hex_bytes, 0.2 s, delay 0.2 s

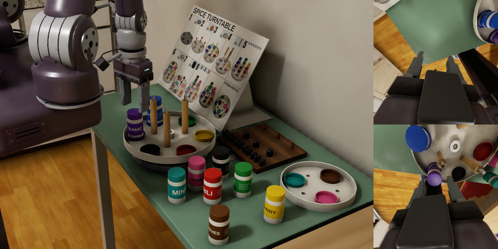R -133 557 1122, 0 100 -1, 76 0 -66, 55. L -182 503 1368, 1 100 0, -8 0 -100, 60. Base. Camera 704, 0 48 88, 100 0 0

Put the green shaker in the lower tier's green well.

80E8D37788008008006AC8008008008008008005D9800800800
